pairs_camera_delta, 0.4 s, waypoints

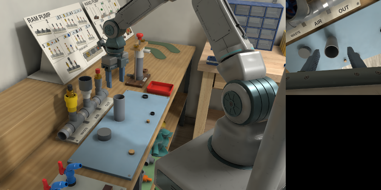R -113 -55 1082, -4 88 48, 61 -36 71, 65. Base. Camera 1433, 4 -88 -48

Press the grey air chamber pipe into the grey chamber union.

position x=+16 y=+33 z=-6 rotation rx=-0.4 ry=+0.1 rz=-0.4 grip=-1 | base forward=+0 left=+0 turn_left=+0.0
